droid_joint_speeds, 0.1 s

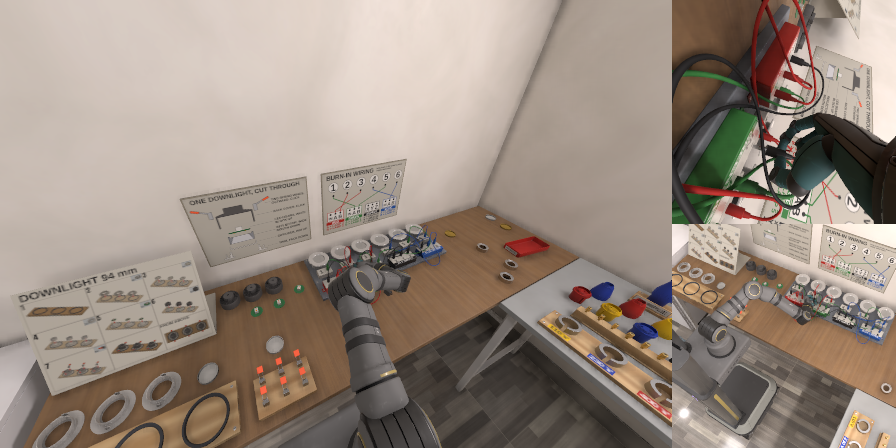R joints 6 76 -49 84 -35 -81 -12, 603 -269 78, 82 -37 -43, 48 86 16, 1, tips 14 29 90, 19 46 92, 6 38 52. Torso joints 566. Base. Camera 20 121 756, 75 -34 -57, -42 -91 0

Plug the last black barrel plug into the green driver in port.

[0.03, 0.05, 0.03, -0.07, 0.02, 0.03, -0.01, 1.00, 0.000, 0.000, 0.000, 0.000, 0.000, 0.000, 0.000, 0.000, 0.000, 0.000, 0.000, 0.000, 0.00]
